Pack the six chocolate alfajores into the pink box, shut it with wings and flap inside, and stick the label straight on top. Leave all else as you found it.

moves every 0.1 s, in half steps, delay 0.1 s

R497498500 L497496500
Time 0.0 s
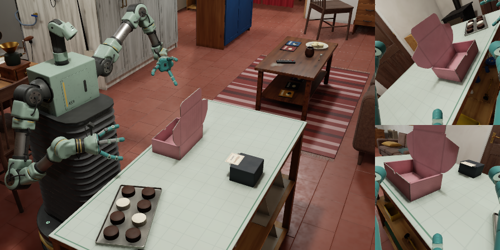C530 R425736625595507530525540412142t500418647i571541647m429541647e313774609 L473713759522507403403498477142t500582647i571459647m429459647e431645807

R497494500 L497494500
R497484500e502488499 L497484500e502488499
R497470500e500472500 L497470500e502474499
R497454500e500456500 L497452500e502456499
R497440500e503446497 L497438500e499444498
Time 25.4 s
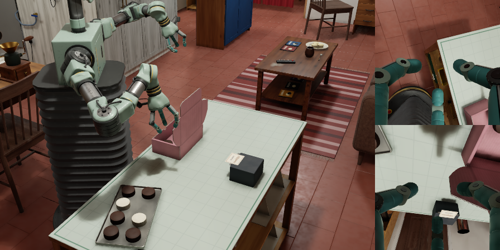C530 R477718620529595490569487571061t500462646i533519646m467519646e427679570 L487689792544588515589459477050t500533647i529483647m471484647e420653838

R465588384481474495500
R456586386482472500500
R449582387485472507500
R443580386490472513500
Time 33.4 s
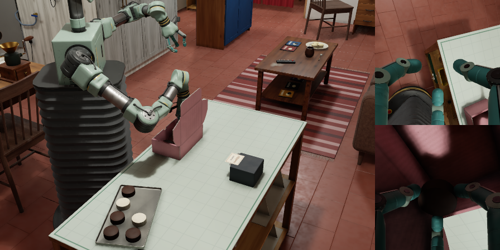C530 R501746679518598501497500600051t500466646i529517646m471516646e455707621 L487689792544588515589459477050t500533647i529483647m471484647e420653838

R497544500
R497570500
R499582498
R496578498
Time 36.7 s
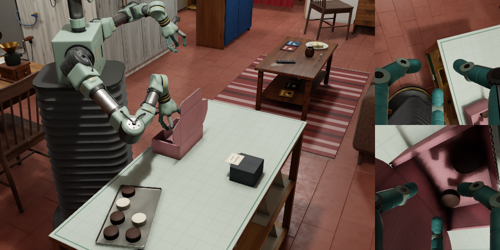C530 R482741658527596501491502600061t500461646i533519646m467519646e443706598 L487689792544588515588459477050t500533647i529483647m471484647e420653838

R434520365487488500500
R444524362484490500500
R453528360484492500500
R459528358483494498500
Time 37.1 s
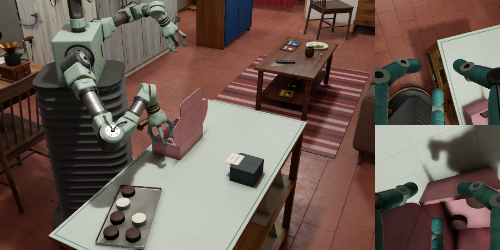C530 R471745635527596495484509598061t500461646i533519646m467519646e421702578 L487689792544588515589459477050t500533647i529483647m471484647e420653838

R462526358482498497500e388452426
R461522357481502495500
R461516357479506494500
R459510355480510491500
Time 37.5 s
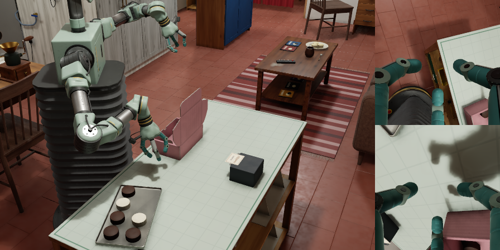C530 R465749612529595486485519597061t500461646i533519646m467519646e404693566 L487689792544588515589459477050t500533647i529483647m471484647e420653838

R461504357481512490500
R461502357482514491500
R465500356487514493500
R468500356488516494500
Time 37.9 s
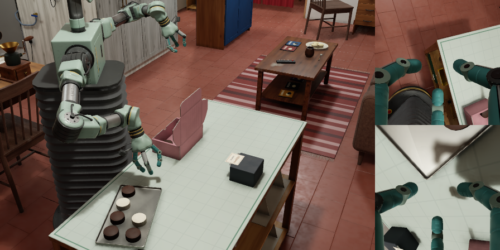C530 R460750592531592476492528596061t500461646i533519646m467519646e395679559 L487689792544588515589459477050t500533647i529483647m471484647e420653838

R474500354492516499500
R478500353494516505500
R482500352499514511500
R484498351501514514500
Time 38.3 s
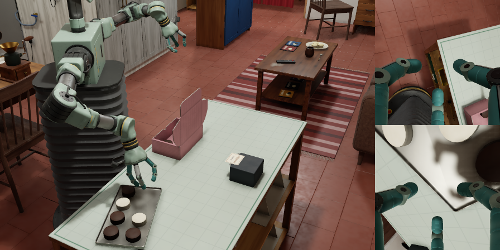C530 R456751566528591469500532595061t500461646i533519646m467519646e392654557 L487689792544588515589459477050t500533647i529483647m471484647e420653838

R486496349505514516500
R487494348508512516500
R487492348511512520500
R487492348512510521500
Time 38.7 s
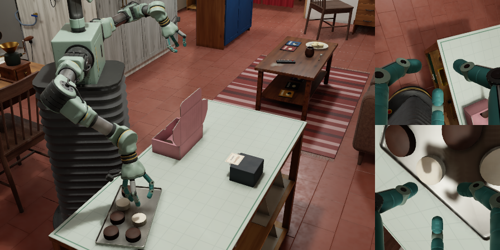C530 R453752543516594471504529596061t500461646i533519646m467519646e392647557 L487689792544588515589459477050t500533647i529483647m471484647e420653838

R488498355513508523500
R488510368516508523500
R486522403516506520500
R486528442515506516500
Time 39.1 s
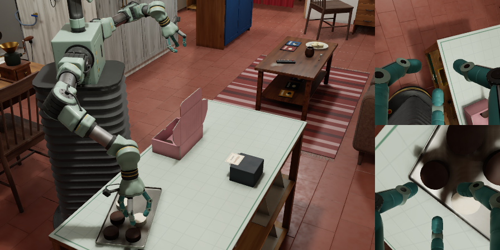C530 R452752523505597477505523597061t500461646i533519646m467519646e392655557 L487689792544588515589459477050t500533647i529483647m471484647e420653838

R489522473
hold
hold
hold
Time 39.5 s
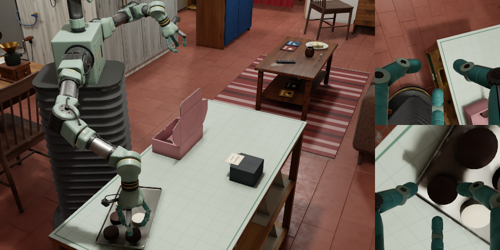C530 R451756518499598482506518598061t500461646i533519646m467519646e393670558 L487689792544588515589459477050t500533647i529483647m471484647e420653838

hold
hold
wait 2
R498496504
R497496505
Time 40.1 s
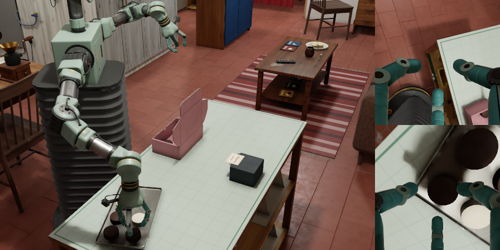C530 R451756518499598482506518598061t500461646i533519646m467519646e393671558 L487689792544588515589459477050t500533647i529483647m471484647e420653838

R497496505
hold
hold
hold
R495516504t500497500i503502500m497502500
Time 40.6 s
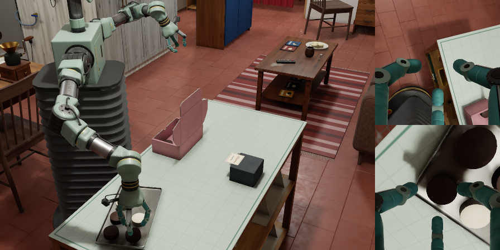C530 R451756518499598482506518598061t500461646i533519646m467519646e393670558 L487689792544588515589459477050t500533647i529483647m471484647e420653838

R495536507
R495550507
R497550505
R498536504
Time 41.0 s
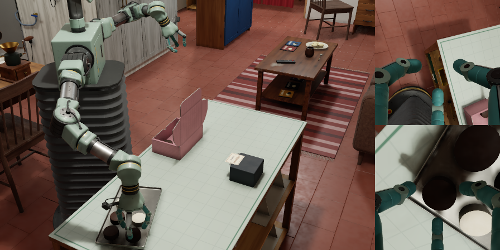C530 R451762519499598482506518598067t500458646i536521646m464520646e393676559 L487689792544588515589459477050t500533647i529483647m471484647e420653838

hold
hold
hold
hold
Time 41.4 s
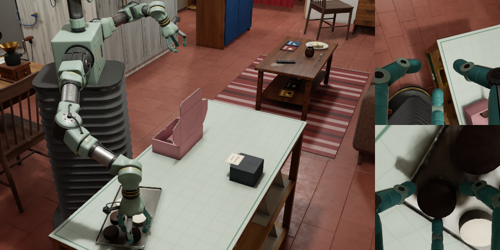C530 R451765519499598482506518598067t500458646i536521646m464521646e394678559 L487689792544588515589459477050t500533647i529483647m471484647e420653838

Rt500504500i497498500m503498500
Rt500512500i490494500m510494500
hold
Rt500507500i494496500m506497500
Rt500501499i497498499m503498499
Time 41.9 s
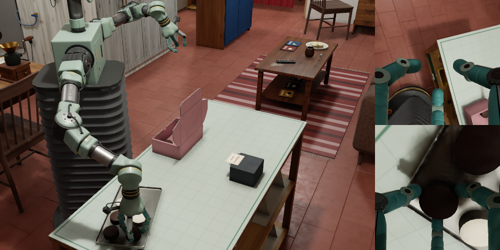C530 R451765519499598482506518598053t500467647i530518647m470517647e394678559 L487689792544588515589459477050t500533647i529483647m471484647e420653838

Rt500505498i493496497m508496497
R497494500t500508497i490494496m511494496
R497472500m510495497
R498446504499498498500t500507498
R501420523491496492500
R506408552485492484500
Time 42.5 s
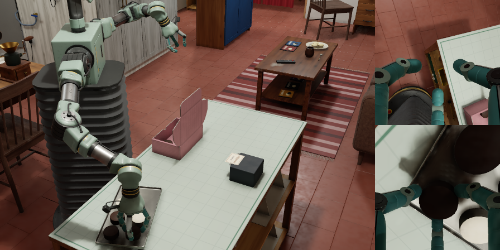C530 R451761519500598482506518598051t500467646i530517646m471517646e393671558 L487689791544588515589459477050t500533647i529483647m471484647e420653838

R509418591481488480500e505316496
R511438625484486477500
R512458648487484477500
R513470655488484479500
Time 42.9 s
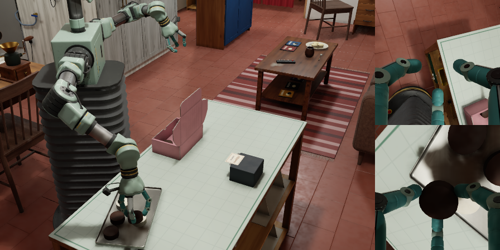C530 R453749531511595471503529596051t500467646i530517646m471517646e394646558 L487689792544588515589459477050t500533647i529483647m471484647e420653838

R515476655489482478500
R516480652491480479500
R519484650493480482500
R522488650496478485500
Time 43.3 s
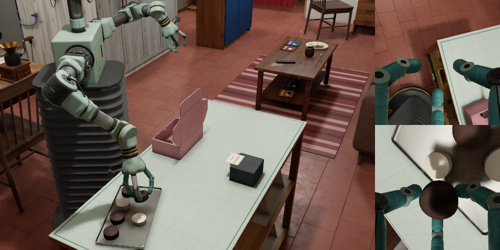C530 R456746552522592467497534594051t500467646i530517646m471517646e393643558 L487689792544588515589459477050t500533647i529483647m471484647e421653838

R528492648500478490500
R529498647503478497500
R532502644507478502500e500692513
R534504643509478508500e522700531
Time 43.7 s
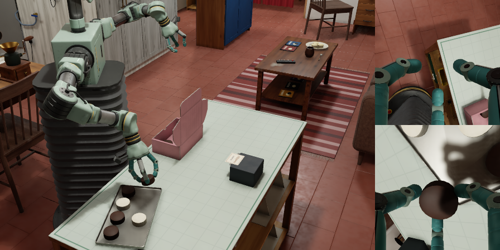C530 R460745575531590469489536593051t500467646i530517646m471517646e392657557 L487689792544588515589459477050t500533647i529483647m471484647e421653838

R534500643512478511500e551680546
R533492646511478514500e576658559
R530482648510480512500
R526472649509482514500i491495498m509494497
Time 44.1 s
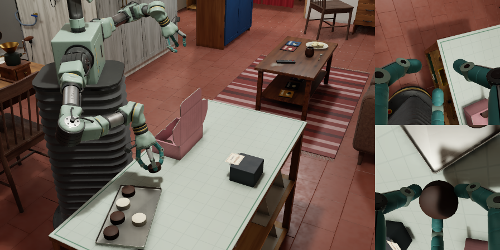C530 R465746597529593478477529593051t500467646i530517646m471517646e397686562 L487689792544588515589459477050t500533647i529483647m471484647e421653838

R522466647507484512500
R518462645506484511500
R517460644503486510500
R518460643503486510500
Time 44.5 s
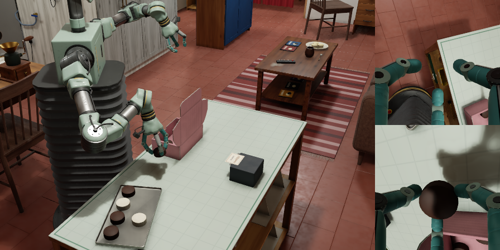C530 R469742621524596485467523592051t500467646i529517646m471516646e416698572 L487689792544588515589459477050t500533647i529483647m471484647e420653838

R528468642502486512500
R539480636499486514500
R553508622495486517500e621484608
R562532599493486516500e593498602
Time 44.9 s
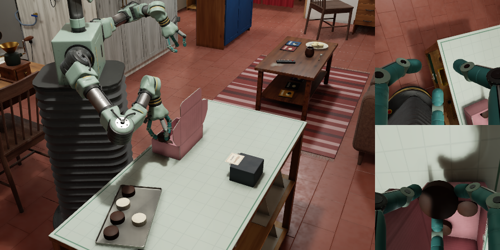C530 R473738643519597488459520589051t500467646i529517646m471516646e438697586 L487689792544588515589459477050t500533647i529483647m471484647e420653838

R553544565493486516500
R536542535496488514500
R517528515498492510500
hold
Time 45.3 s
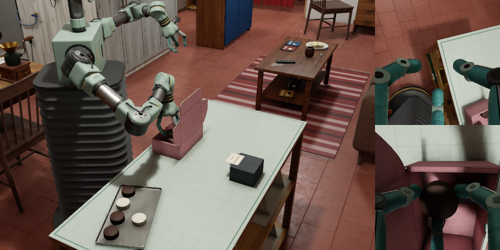C530 R482744656510598485450519585051t500467646i529517646m471516646e450698601 L487689792544588515589459477050t500533647i529483647m471484647e420653838

hold
R499500498
hold
hold
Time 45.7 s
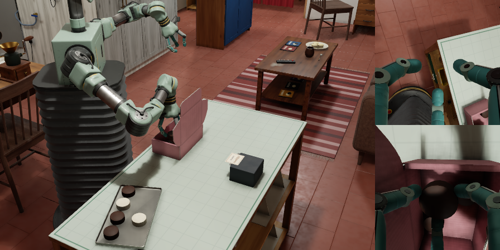C530 R483746656509598484449518584051t500467646i529517646m471516646e450699601 L487689792544588515589459478050t500533647i529483647m471484647e420653838

hold
hold
R497498497
R499498496
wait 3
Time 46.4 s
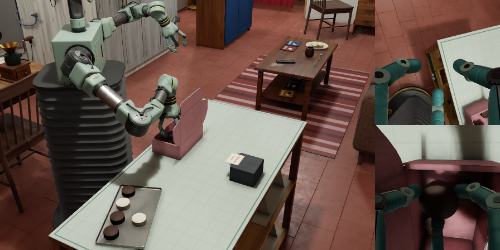C530 R483746656509598485449518584051t500467646i529517646m471516646e450699601 L487689792544588515589459477050t500533647i529483647m471484647e420653838

Ri491494497
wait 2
R496518498
R496542498
R497570500
R497584500
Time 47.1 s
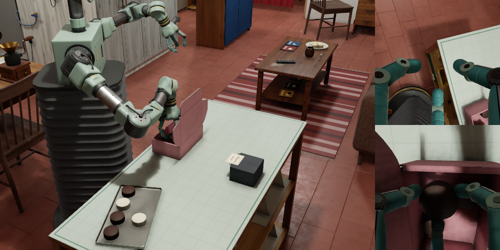C530 R483750656509598484449518584051t500467646i529517646m471516646e449701601 L487689792544588515589459477050t500533647i529483647m471484647e420653838

R497580500e458572521
R496566498
R496548498
R497536500
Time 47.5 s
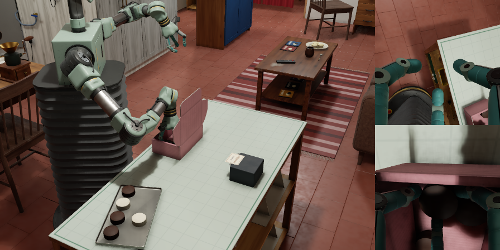C530 R483763656509598484449518584051t500467646i529517646m471516646e442713605 L487689792544588515589459477050t500533647i529483647m471484647e420653838

R499522498
hold
hold
hold
